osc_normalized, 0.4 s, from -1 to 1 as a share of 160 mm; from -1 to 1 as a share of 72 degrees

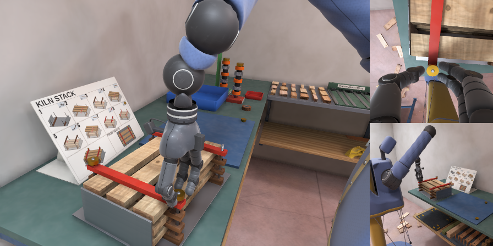R 470 257 1013, 0 0 -100, 17 -99 0, 31, tips 0 -27 177, 15 26 178, -15 26 178. Base. Camera 193 617 1372, 55 -74 -39, -79 -61 5

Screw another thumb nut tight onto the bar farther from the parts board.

[-0.009, -0.007, 0.003, -0.002, -0.001, 0.585, 0.59, 0.000, 0.000, 0.000, 0.000, 0.000, 0.000, 0.000, 0.000, 0.000, 0.000, 0.000, 0.000]
